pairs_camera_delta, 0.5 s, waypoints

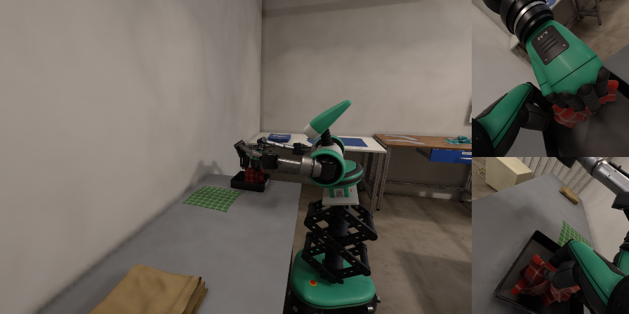R 167 94 1679, 1 97 24, -40 23 -89, 0, tips 15 40 123, 16 56 126, 3 55 124, -13 51 123, -27 51 109. L 77 84 1715, 0 96 26, -35 25 -90, 0, tips 12 -47 121, 18 -59 126, 4 -52 123, -12 -50 121, -28 -52 110. Base. Camera 681, -1 -96 -29

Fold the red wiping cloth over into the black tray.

R: position x=-12 y=+41 z=-22 rotation rx=+0.0 ry=+0.0 rz=+0.1 grip=-1 thumb thumb_x=+4 thumb_y=+29 thumb_z=-15 index index_x=+4 index_y=-20 index_z=-8 middle middle_x=+1 middle_y=-8 middle_z=-4 ring ring_x=+1 ring_y=-2 ring_z=-1 little little_x=+0 little_y=+0 little_z=+0 | L: position x=-11 y=+41 z=-21 rotation rx=+0.0 ry=+0.1 rz=-0.1 thumb thumb_x=+7 thumb_y=-23 thumb_z=-12 index index_x=+2 index_y=+22 index_z=-9 middle middle_x=+1 middle_y=+5 middle_z=-2 | base forward=+0 left=+0 turn_left=+0.0
